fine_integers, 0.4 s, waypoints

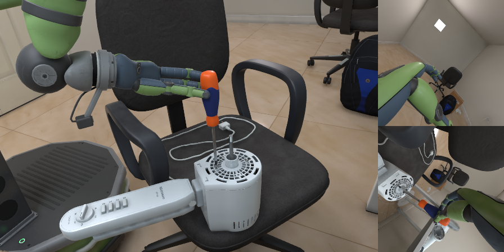R -15 -741 769, 24 -96 -17, 93 28 -23, 21, tips 24 49 144, 22 87 145, 5 83 147. L 532 -86 1014, 38 -88 -27, -92 -36 -12, 118, tips 15 27 141, 23 -110 144, 6 -110 144. Camera -432 -980 987, 72 47 -52, 50 -86 -10
-1535,-74108,76928,9739,16098,-11128,2095,2435,4912,14448,2164,8728,14533,462,8287,14655,53236,-8585,101422,16925,-12671,13903,11810,1511,2746,14094,2315,-11018,14383,612,-11026,14370

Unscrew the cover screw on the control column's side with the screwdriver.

-1546,-75524,76160,4365,17621,-7227,611,2712,8460,13189,2306,6538,14265,601,6758,14274,53227,-8626,101437,16935,-12675,13892,11810,1511,2747,14094,2315,-11017,14383,612,-11026,14370
